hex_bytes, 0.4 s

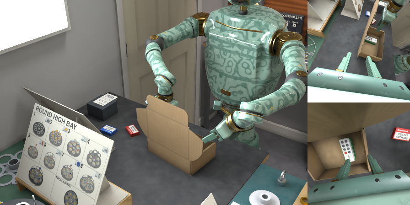R 18 876 1327, -3 100 -2, -73 0 68, 51. L 175 754 1049, -54 72 44, 61 -2 79, 44. Base. Camera 1000, -2 50 87, 100 4 0

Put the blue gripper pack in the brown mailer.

803C868038128CF7A0885800800800800800800990800800800
